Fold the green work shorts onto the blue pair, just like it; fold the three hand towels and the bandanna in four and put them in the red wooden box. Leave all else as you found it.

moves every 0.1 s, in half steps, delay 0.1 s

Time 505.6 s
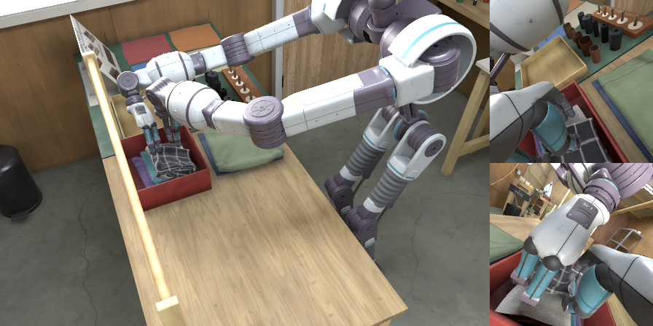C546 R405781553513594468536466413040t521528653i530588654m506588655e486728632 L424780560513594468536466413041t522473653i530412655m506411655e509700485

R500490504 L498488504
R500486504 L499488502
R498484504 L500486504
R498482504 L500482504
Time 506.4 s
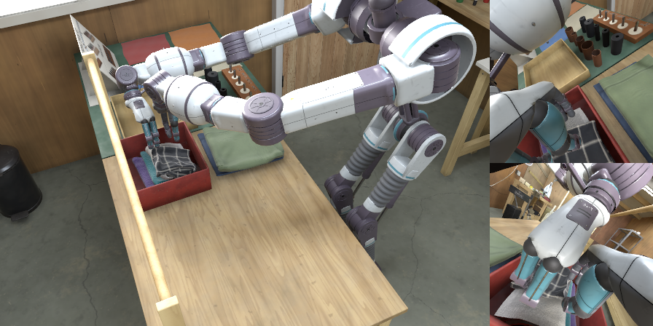C546 R405775554513594468536466413040t521528653i530588654m506589655e486726633 L423774562513594468536466413041t522473653i530412655m506411655e508697485

R499490502
hold
L500500500
hold
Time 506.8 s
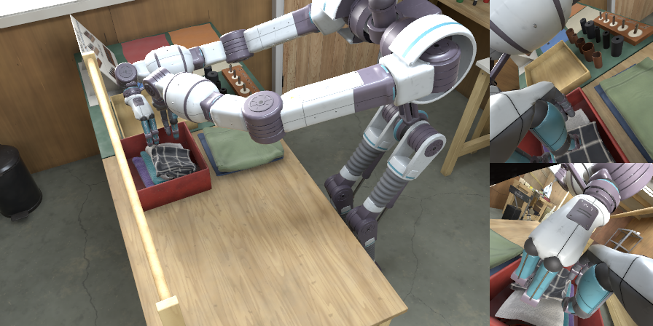C546 R404773555513594468536466413040t521528653i530588654m506589655e486726634 L423772563513594468536466413041t522473653i530412655m506411655e508696485

hold
hold
R504482500502502501500t500498500i500502500m500502500e501490516 L509480500504498502500t500501500i500498500m500499500
R510460503504504502500t500494500i500505500m500505500e503488533 L521460499507494504500t500505500i500495500m500495500
R517436506507506504500t500491500i500508500m500508500e508482549 L537438494511490505500t500508500i500491500m500492500e509472421
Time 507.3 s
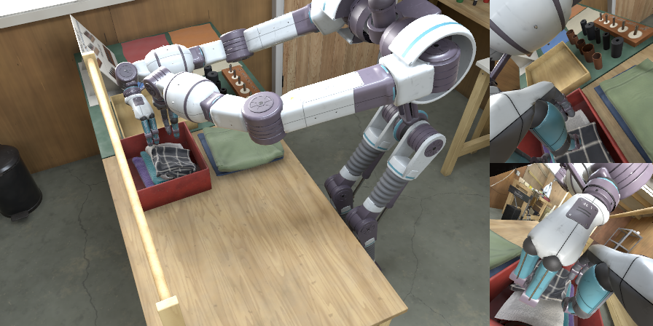C546 R405771555512594469535467413043t521527653i530589654m506590655e486725635 L424770563512594470537467413042t522473653i530411655m506411655e508696484

R529432506508508502500t500490500i500510500m500510500 L554436487515488506500t500510500i500490500m500490500e517476401
R536438505508510502500t500489500i500511500m500511500 L566446469516484508500t500511500i500489500m500489500e531482379
R542454501506512501500t500489500i500511500m500511500 L575464451516480508500t500511500i500489500m500489500e544494370
R543472495506512501500t500492500i500508500 L578482436512478506500t500509500m500492500e552502372
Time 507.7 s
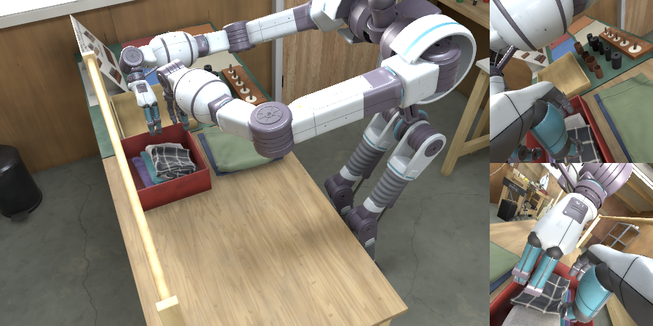C546 R412758556508596475529473408072t521512653i530604655m506604655e490722649 L437758558508598481549479415071t521487653i530396655m506396655e514691459

R541476490504512500500 L572486429512480504500t500505500e557504381
R543482486504510500500 L569490427512482504500e562506388
R541484485504508500500 L566490424511484505500e567504395
R542486483504508500500 L566494424509484505500e572504400
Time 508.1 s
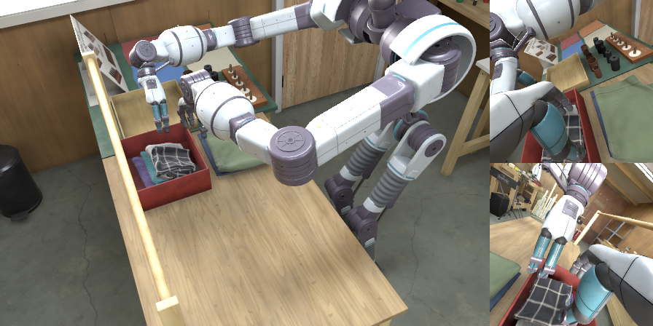C546 R420754554505597478523478405080t521508653i530608655m506608655e494722657 L451755544505599489560488421080t521492653i530392655m505392655e527691435

R543490482504510502500 L565496421509484505500e575506406
R546494481504510502500 L563498422510484503500e580508411
R546492481503508499500 L561496421509484505500
R549494478503508499500 L561498421509484505500
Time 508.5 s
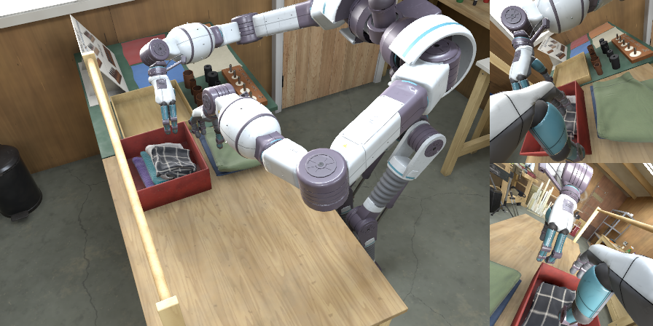C546 R429752550503598481516481403080t521508653i530608655m506608655e497721663 L464754529502600496569496428080t521492653i530392655m505392655e543693417

R554498478504512500500 L562500419507484504500
R558498476504516500500 L559500420505480503500
R560498475504520500500 L559502420502478501500e587496441
R565502470503524499500 L558504422498476499500e584492446
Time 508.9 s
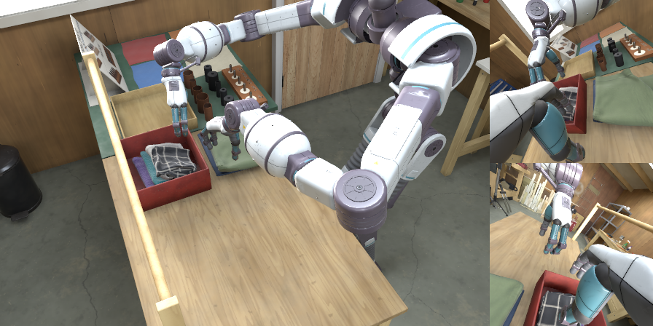C546 R440752546501599484506484401080t521508653i530608655m506608655e500721668 L476754513499600501578501438080t521492653i530392655m505392655e563695403

R569502466503524499500 L556504421499476497500e586492452
R571502462503524499500 L556508421499476497500e591496454
R575502460503524499500 L555510418501476498500e593494458
R579506455503524499500 L555510418500476500500e596494462
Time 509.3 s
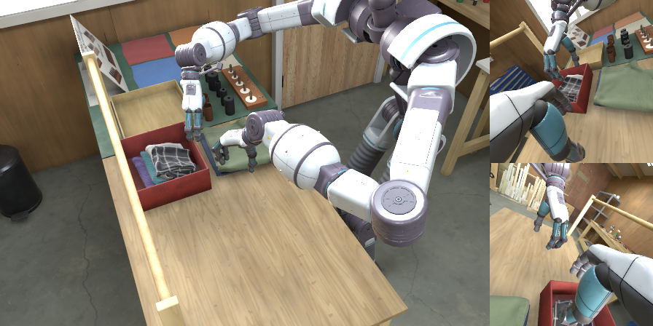C546 R455752539499599487488487402080t521508653i530608655m506608655e503721672 L488755497500600500588501452080t521492653i530392655m505392655e581693393

R580508453503524499500 L554512417498476499500e596492466
R581506452503522499500 L551512418498478499500e593488472
R582508450503522499500 L547512421498478499500e592486475
R578512453503520499500 L545516426501478498500e586490481
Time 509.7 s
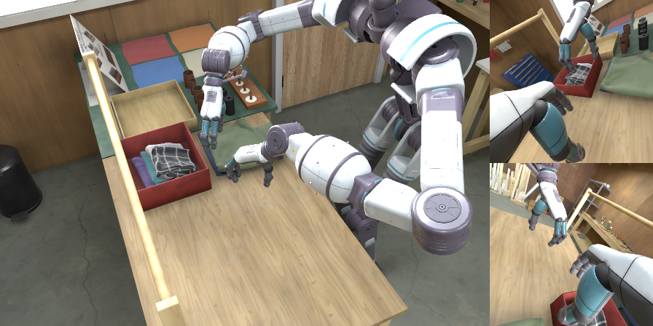C546 R471754530497599490473489404080t521508653i530608655m506608655e504726669 L499758481500600500594500467080t521492653i530392655m505392655e601692387

R568508456503518499500 L538512434500482500500e577486486
R553508467503514499500 L528512449498486499500
R539506477503510499500 L518508464498490499500
R520504488 L509504482
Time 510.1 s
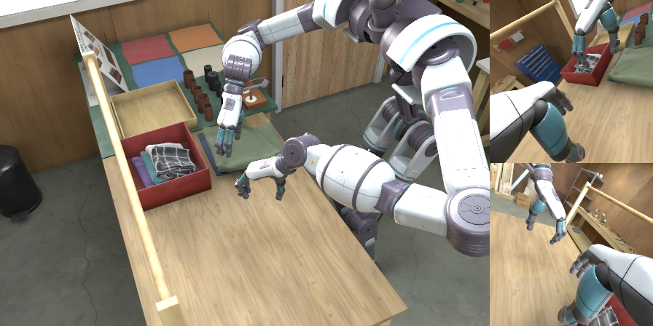C546 R483755523496600492462491408080t521508653i530608655m506608655e503733662 L505760470500600500597500477080t521492653i530392655m505392655e614689385

R506504496500502500500 L504502493500498500500
hold
hold
hold
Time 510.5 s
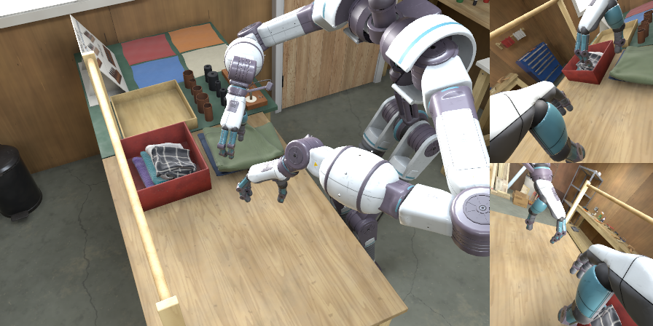C546 R484756522496600492462491408080t521508653i530608655m506608655e504734661 L506760469500600500598500478080t521492653i530392655m505392655e615689385

hold
hold
hold
hold
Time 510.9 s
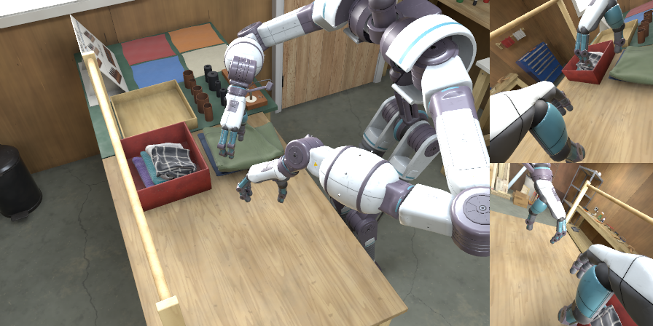C546 R484755522496600492462491408080t521508653i530608655m506608655e504733661 L506760469500600500598500478080t521492653i530392655m505392655e615689385

hold
hold
hold
hold
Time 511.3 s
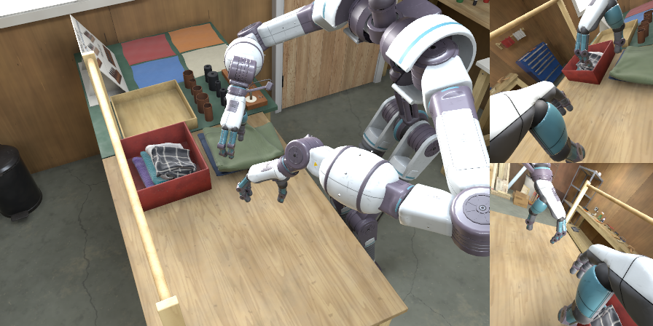C546 R484755522496600492462491408080t521508653i530608655m506608655e504733661 L506760469500600500598500478080t521492653i530392655m505392655e615689385

done
